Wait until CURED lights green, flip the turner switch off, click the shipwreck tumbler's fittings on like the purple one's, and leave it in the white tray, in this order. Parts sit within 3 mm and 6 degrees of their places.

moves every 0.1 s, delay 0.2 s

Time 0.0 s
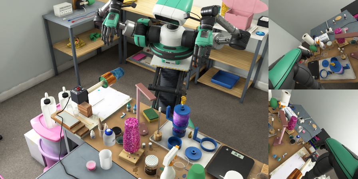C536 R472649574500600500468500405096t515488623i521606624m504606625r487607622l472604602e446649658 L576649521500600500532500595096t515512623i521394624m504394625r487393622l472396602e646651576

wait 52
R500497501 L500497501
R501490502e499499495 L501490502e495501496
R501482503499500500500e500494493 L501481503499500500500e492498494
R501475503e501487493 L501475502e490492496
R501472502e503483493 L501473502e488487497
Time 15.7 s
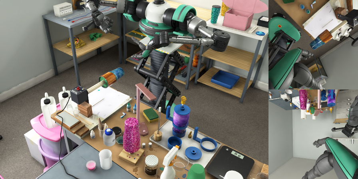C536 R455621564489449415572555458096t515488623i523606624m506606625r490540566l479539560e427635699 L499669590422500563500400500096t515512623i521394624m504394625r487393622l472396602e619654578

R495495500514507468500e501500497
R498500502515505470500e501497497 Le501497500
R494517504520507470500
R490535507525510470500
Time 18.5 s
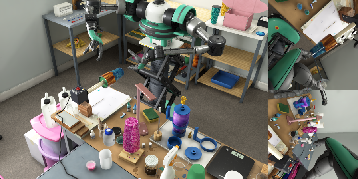C536 R439673567460577450578500437096t515488623i523606624m506606625r490540566l479539560e429641688 L493692590423500563500400500096t515512623i521394624m504394625r487393622l472396602e615659576

R483538482 L487542499e483514497
R485534486 L488540498
R488529490 L489536497
R491523493 L490532497
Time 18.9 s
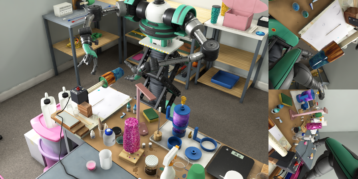C536 R431690559459577451578500437096t515488623i523606624m506606625r490540566l479539560e432650680 L487710590423500563500400500096t515512623i521394624m504394625r487393622l472396602e608667575

R494516495 L491528498
R497508498 L493522498
L495515498
L497507499
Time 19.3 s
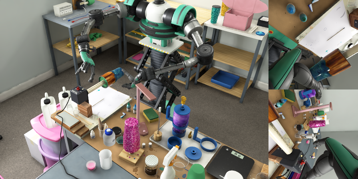C536 R427699556459577450578500437096t515488623i523606624m506606625r490540566l479539560e435656676 L483723589423500563500400500096t515512623i521394624m504394625r487393622l472396602e601673575

L499502500
L500500500
hold
hold
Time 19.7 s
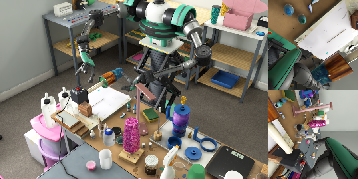C536 R427699556459577450578500437096t515488623i523606624m506606625r490540566l479539560e435656676 L482726588422500563500400500096t515512623i521394624m504394625r487393622l472396602e599675575

hold
hold
hold
hold
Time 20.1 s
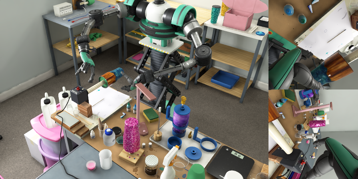C536 R427699556459577450578500437096t515488623i523606624m506606625r490540566l479539560e435656676 L482726588422500563500400500096t515512623i521394624m504394625r487393622l472396602e599675575

hold
hold
hold
hold
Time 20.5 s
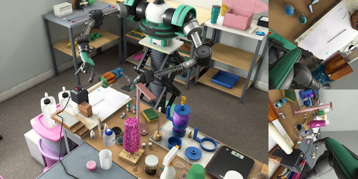C536 R427699556459577450578500437096t515488623i523606624m506606625r490540566l479539560e435656676 L482726588422500563500400500096t515512623i521394624m504394625r487393622l472396602e599675575

hold
hold
hold
hold
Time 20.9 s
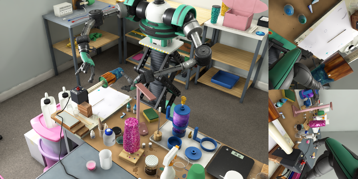C536 R427699556459577450578500437096t515488623i523606624m506606625r490540566l479539560e435656676 L482726588422500563500400500096t515512623i521394624m504394625r487393622l472396602e599675575

hold
hold
hold
hold
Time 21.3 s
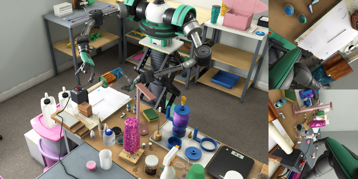C536 R427699556459577450578500437096t515488623i523606624m506606625r490540566l479539560e435656676 L482726588422500563500400500096t515512623i521394624m504394625r487393622l472396602e599675575

hold
hold
hold
hold
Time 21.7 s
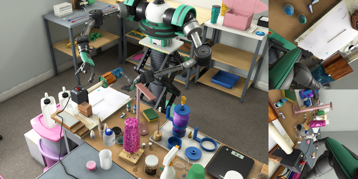C536 R427699556459577450578500437096t515488623i523606624m506606625r490540566l479539560e435656676 L482726588422500563500400500096t515512623i521394624m504394625r487393622l472396602e599675575

hold
hold
R500500500
hold
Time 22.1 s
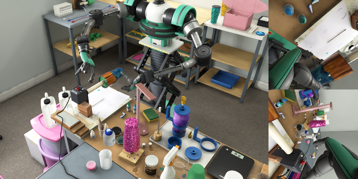C536 R427699556459577450578500437096t515488623i523606624m506606625r490540566l479539560e435656676 L482726588422500563500400500096t515512623i521394624m504394625r487393622l472396602e599675575

hold
hold
hold
hold
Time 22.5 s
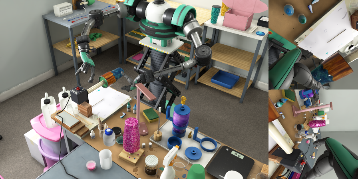C536 R427699556459577450578500437096t515488623i523606624m506606625r490540566l479539560e435656676 L482726588422500563500400500096t515512623i521394624m504394625r487393622l472396602e599675575

hold
hold
hold
hold
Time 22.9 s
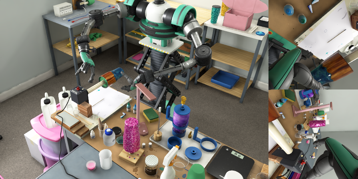C536 R427699556459577450578500437096t515488623i523606624m506606625r490540566l479539560e435656676 L482726588422500563500400500096t515512623i521394624m504394625r487393622l472396602e599675575

hold
hold
hold
hold
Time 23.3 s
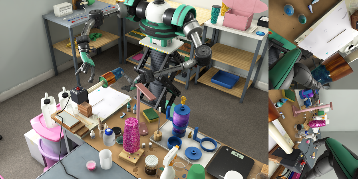C536 R427699556459577450578500437096t515488623i523606624m506606625r490540566l479539560e435656676 L482726588422500563500400500096t515512623i521394624m504394625r487393622l472396602e599675575

hold
hold
hold
hold
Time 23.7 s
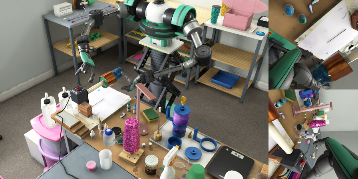C536 R427699556459577450578500437096t515488623i523606624m506606625r490540566l479539560e435656676 L482726588422500563500400500096t515512623i521394624m504394625r487393622l472396602e599675575

hold
hold
hold
hold
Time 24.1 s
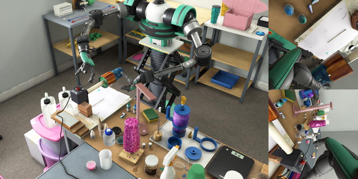C536 R427699556459577450578500437096t515488623i523606624m506606625r490540566l479539560e435656676 L482726588422500563500400500096t515512623i521394624m504394625r487393622l472396602e599675575

hold
hold
hold
hold
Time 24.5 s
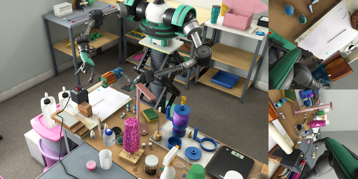C536 R427699556459577450578500437096t515488623i523606624m506606625r490540566l479539560e435656676 L482726588422500563500400500096t515512623i521394624m504394625r487393622l472396602e599675575

hold
hold
hold
hold
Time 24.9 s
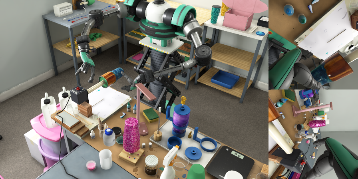C536 R427699556459577450578500437096t515488623i523606624m506606625r490540566l479539560e435656676 L482726588422500563500400500096t515512623i521394624m504394625r487393622l472396602e599675575

hold
hold
hold
hold
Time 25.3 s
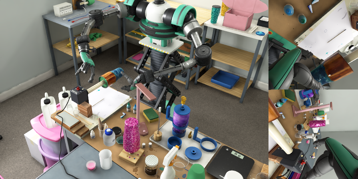C536 R427699556459577450578500437096t515488623i523606624m506606625r490540566l479539560e435656676 L482726588422500563500400500096t515512623i521394624m504394625r487393622l472396602e599675575

hold
hold
hold
hold
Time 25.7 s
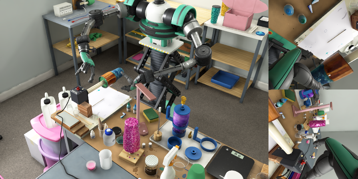C536 R427699556459577450578500437096t515488623i523606624m506606625r490540566l479539560e435656676 L482726588422500563500400500096t515512623i521394624m504394625r487393622l472396602e599675575

hold
hold
hold
hold
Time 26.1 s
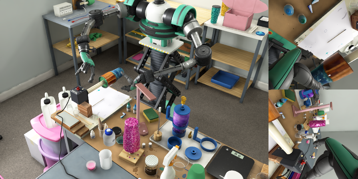C536 R427699556459577450578500437096t515488623i523606624m506606625r490540566l479539560e435656676 L482726588422500563500400500096t515512623i521394624m504394625r487393622l472396602e599675575

hold
hold
hold
hold
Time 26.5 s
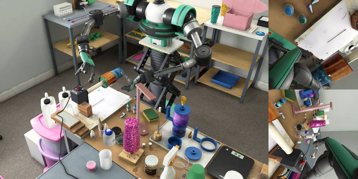C536 R427699556459577450578500437096t515488623i523606624m506606625r490540566l479539560e435656676 L482726588422500563500400500096t515512623i521394624m504394625r487393622l472396602e599675575

hold
hold
hold
hold
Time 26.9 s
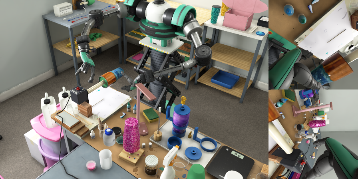C536 R427699556459577450578500437096t515488623i523606624m506606625r490540566l479539560e435656676 L482726588422500563500400500096t515512623i521394624m504394625r487393622l472396602e599675575

hold
hold
hold
hold
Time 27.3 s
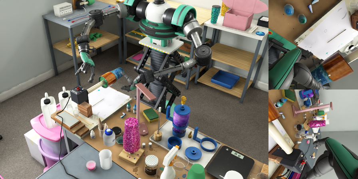C536 R427699556459577450578500437096t515488623i523606624m506606625r490540566l479539560e435656676 L482726588422500563500400500096t515512623i521394624m504394625r487393622l472396602e599675575

hold
hold
hold
hold
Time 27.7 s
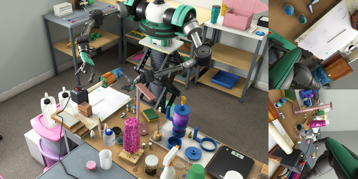C536 R427699556459577450578500437096t515488623i523606624m506606625r490540566l479539560e435656676 L482726588422500563500400500096t515512623i521394624m504394625r487393622l472396602e599675575

hold
hold
hold
hold
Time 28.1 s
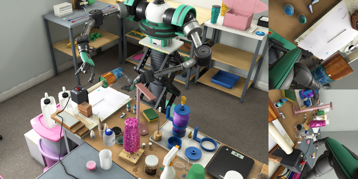C536 R427699556459577450578500437096t515488623i523606624m506606625r490540566l479539560e435656676 L482726588422500563500400500096t515512623i521394624m504394625r487393622l472396602e599675575

hold
hold
hold
hold
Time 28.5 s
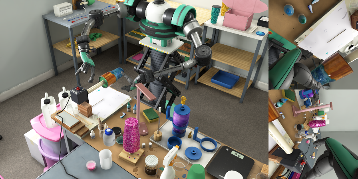C536 R427699556459577450578500437096t515488623i523606624m506606625r490540566l479539560e435656676 L482726588422500563500400500096t515512623i521394624m504394625r487393622l472396602e599675575

hold
hold
hold
hold
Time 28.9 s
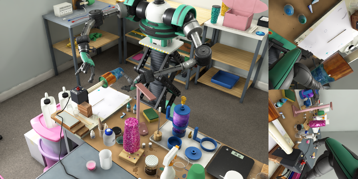C536 R427699556459577450578500437096t515488623i523606624m506606625r490540566l479539560e435656676 L482726588422500563500400500096t515512623i521394624m504394625r487393622l472396602e599675575

hold
hold
hold
hold
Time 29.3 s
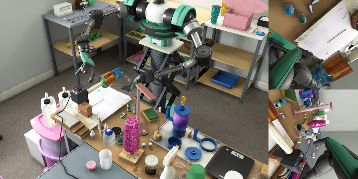C536 R427699556459577450578500437096t515488623i523606624m506606625r490540566l479539560e435656676 L482726588422500563500400500096t515512623i521394624m504394625r487393622l472396602e599675575

hold
hold
hold
hold
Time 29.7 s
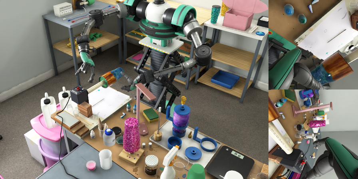C536 R427699556459577450578500437096t515488623i523606624m506606625r490540566l479539560e435656676 L482726588422500563500400500096t515512623i521394624m504394625r487393622l472396602e599675575

hold
hold
hold
hold
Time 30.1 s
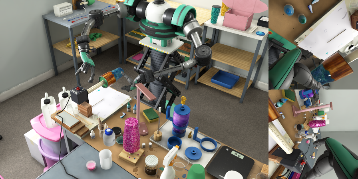C536 R427699556459577450578500437096t515488623i523606624m506606625r490540566l479539560e435656676 L482726588422500563500400500096t515512623i521394624m504394625r487393622l472396602e599675575

hold
hold
hold
hold
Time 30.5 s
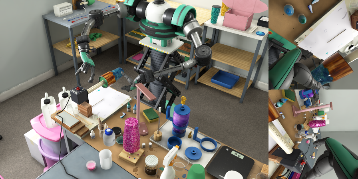C536 R427699556459577450578500437096t515488623i523606624m506606625r490540566l479539560e435656676 L482726588422500563500400500096t515512623i521394624m504394625r487393622l472396602e599675575

hold
hold
hold
hold
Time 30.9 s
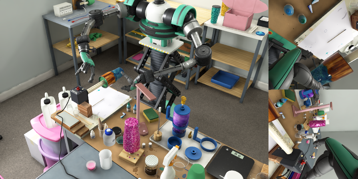C536 R427699556459577450578500437096t515488623i523606624m506606625r490540566l479539560e435656676 L482726588422500563500400500096t515512623i521394624m504394625r487393622l472396602e599675575

hold
hold
hold
hold
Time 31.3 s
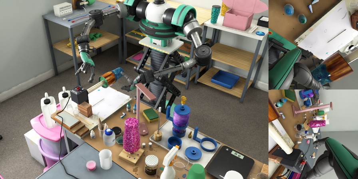C536 R427699556459577450578500437096t515488623i523606624m506606625r490540566l479539560e435656676 L482726588422500563500400500096t515512623i521394624m504394625r487393622l472396602e599675575

hold
hold
hold
hold
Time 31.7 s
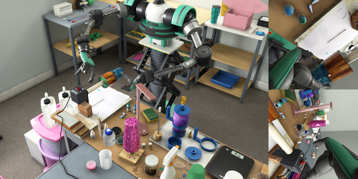C536 R427699556459577450578500437096t515488623i523606624m506606625r490540566l479539560e435656676 L482726588422500563500400500096t515512623i521394624m504394625r487393622l472396602e599675575

hold
hold
hold
hold
